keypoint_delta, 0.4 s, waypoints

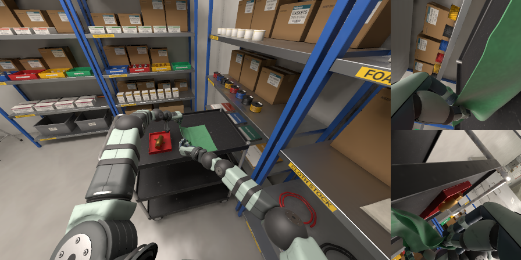R -52 493 497, -12 10 99, -96 25 -14, 0, tips 13 36 106, 20 42 105, 3 39 106, -11 38 102. L -102 505 704, 10 88 46, -81 33 -47, 0, tips 13 -32 106, 17 -39 105, 7 -41 107, -11 -38 102. Head 32 39. Camera 1429, 0 63 77, 100 0 0

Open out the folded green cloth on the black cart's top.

R490521497491497500492497499t503525489i496485493m501494496r500501500 L483526500485505490495506493t502474489i499512494m498509495r500500500
